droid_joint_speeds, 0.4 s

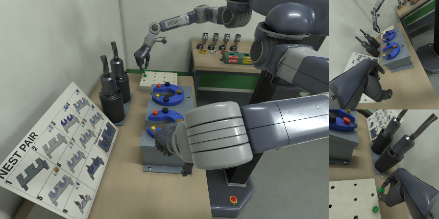R joints 62 78 -102 76 109 -48 -50, 537 -285 125, 0 0 -100, 62 78 0, 6, tips 15 31 124, 16 60 125, 6 44 65, -10 41 57, -21 40 52. L joints 96 94 -87 76 131 -93 -88, 344 477 291, 0 0 -100, -34 94 0, 34, tips 15 -13 124, 15 -80 125, 6 -44 74, -10 -40 66, -21 -39 59. Torso joints 618. Base. Camera 379 738 656, 1 -77 -64, -100 -5 3

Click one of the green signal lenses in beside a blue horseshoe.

[0.12, 0.38, 0.12, 0.60, 0.03, -0.08, 0.44, 1.00, 0.000, 0.000, 0.000, 0.000, 0.000, 0.000, 0.000, 0.003, -0.002, 0.000, 0.000, 0.000, 0.000, 0.000, 0.000, 0.00, 0.00, 0.00, 0.00, 0.00, 0.00, 0.00, 0.65, 0.000, 0.000, 0.000, 0.000, 0.000, 0.000, 0.000, 0.000, 0.000, 0.000, 0.000, 0.000, 0.000, 0.000, 0.000, -0.001, 0.000, 0.000, 0.000]
